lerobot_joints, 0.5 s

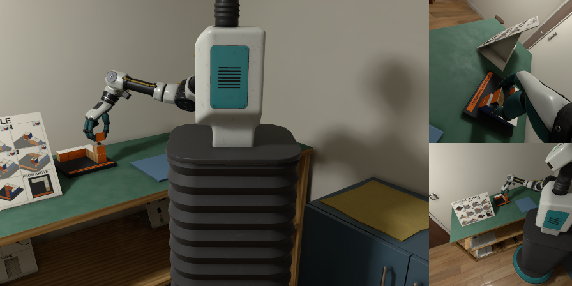R joints 20 49 80 75 -78 -49, 475 -472 126, 0 1 -100, 75 66 1, 31, tips 14 24 124, 24 70 125, 7 70 125, -10 43 56, -22 42 51. Torso joints 453. Base. Camera 27 1113 639, -1 -95 -32, -100 0 1
{"j1.pos": 19.9, "j2.pos": 49.2, "j3.pos": 79.8, "j4.pos": 75.1, "j5.pos": -77.9, "j6.pos": -48.6, "grip.pos": 32, "thumb_x.pos": 14.0, "thumb_y.pos": 24.0, "thumb_z.pos": 124.3, "index_x.pos": 23.7, "index_y.pos": 69.9, "index_z.pos": 125.0, "middle_x.pos": 6.6, "middle_y.pos": 69.9, "middle_z.pos": 125.0, "ring_x.pos": -10.0, "ring_y.pos": 42.6, "ring_z.pos": 55.9, "little_x.pos": -21.8, "little_y.pos": 42.0, "little_z.pos": 51.3, "t1.pos": 453.2, "forward.pos": 0.0, "left.pos": 0.0, "turn_left.pos": 0.0}

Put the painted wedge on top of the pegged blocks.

{"j1.pos": 20.2, "j2.pos": 47.9, "j3.pos": 77.3, "j4.pos": 74.7, "j5.pos": -77.7, "j6.pos": -51.2, "grip.pos": 17, "thumb_x.pos": 15.1, "thumb_y.pos": 41.1, "thumb_z.pos": 120.3, "index_x.pos": 22.7, "index_y.pos": 61.3, "index_z.pos": 123.1, "middle_x.pos": 6.2, "middle_y.pos": 60.9, "middle_z.pos": 122.1, "ring_x.pos": -10.1, "ring_y.pos": 42.9, "ring_z.pos": 55.8, "little_x.pos": -21.5, "little_y.pos": 42.0, "little_z.pos": 51.2, "t1.pos": 453.2, "forward.pos": -0.1, "left.pos": 0.0, "turn_left.pos": 0.0}
